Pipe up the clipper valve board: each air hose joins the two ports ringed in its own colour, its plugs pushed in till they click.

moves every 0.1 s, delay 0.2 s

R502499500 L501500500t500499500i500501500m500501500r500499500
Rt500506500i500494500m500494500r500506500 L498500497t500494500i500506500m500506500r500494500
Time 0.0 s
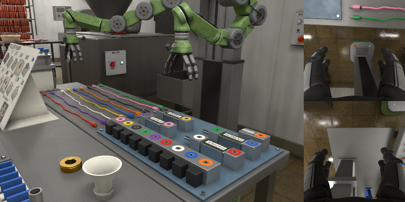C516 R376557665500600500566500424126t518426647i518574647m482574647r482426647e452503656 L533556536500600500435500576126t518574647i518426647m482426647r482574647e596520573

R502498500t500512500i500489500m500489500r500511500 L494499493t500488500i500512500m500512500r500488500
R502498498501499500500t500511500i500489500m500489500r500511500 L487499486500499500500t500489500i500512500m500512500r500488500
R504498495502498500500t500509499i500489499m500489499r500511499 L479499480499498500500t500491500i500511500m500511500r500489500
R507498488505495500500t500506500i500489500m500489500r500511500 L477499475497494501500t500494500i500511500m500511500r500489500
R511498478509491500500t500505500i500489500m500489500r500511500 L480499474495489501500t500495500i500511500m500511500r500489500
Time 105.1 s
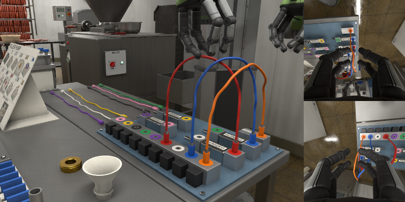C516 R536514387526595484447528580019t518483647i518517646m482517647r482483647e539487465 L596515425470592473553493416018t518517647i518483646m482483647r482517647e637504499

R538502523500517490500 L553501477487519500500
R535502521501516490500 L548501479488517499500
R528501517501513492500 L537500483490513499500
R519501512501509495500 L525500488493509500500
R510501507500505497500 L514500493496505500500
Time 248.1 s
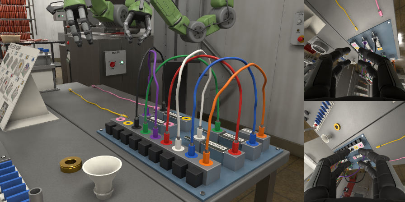C516 R437516477523590463501538593018t518483646i518517646m482517646r482483647e460495555 L479517516481586453598519496018t518517647i518483646m482483647r482517647e547512567

B471504417
B471504417
B472504419
B473504422
B475504427
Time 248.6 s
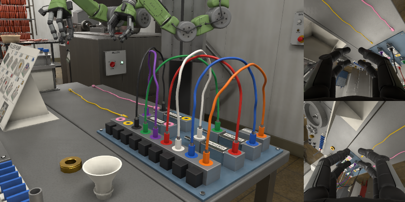C516 R411515520512590458525538589018t518483646i518517646m482517646r482483647e453495593 L462517547469586460593519470018t518517647i518483646m482483647r482517647e540512578

B477503432
B479503440
B482502448
B485502458
B489501468
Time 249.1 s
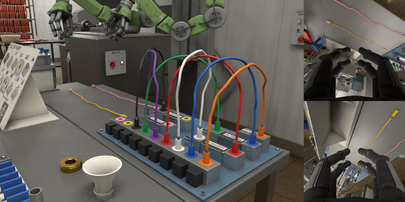C516 R398515566501590457547538580018t518483646i518517646m482517646r482483647e456495623 L453517579460586469583519448018t518517647i518483646m482483647r482517647e537512589

B492500479
B496500489
hold
hold
hold
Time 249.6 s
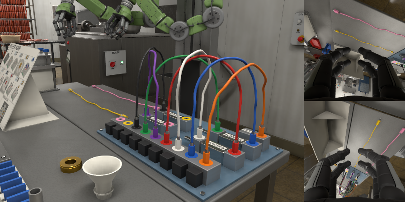C516 R396515576499590457551538577018t518483646i518517646m482517646r482483647e458495632 L453517586459586471580519443018t518517647i518483646m482483647r482517647e537512592

hold
hold
R504500503501501501500 L505501498500502499500
R505503504504502503500 L508504493500505496500
R508508506507503505500 L514509485499510493500
